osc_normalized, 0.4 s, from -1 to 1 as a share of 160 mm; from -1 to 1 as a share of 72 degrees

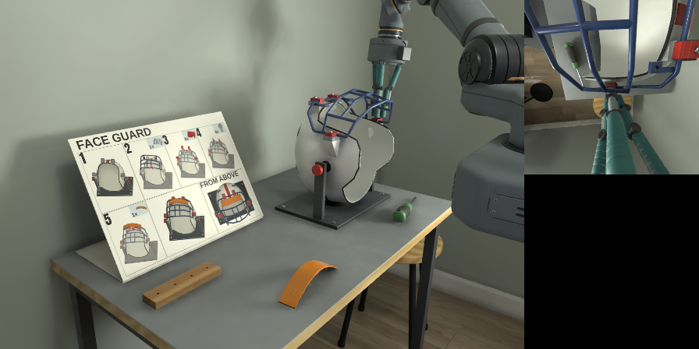R 538 -385 250, 1 12 -99, 76 65 9, 12. Camera -15 760 472, 62 -72 -31, -76 -65 0

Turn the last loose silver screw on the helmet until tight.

[-0.001, -0.001, 0.001, -0.005, -0.073, 0.610, 0.81]
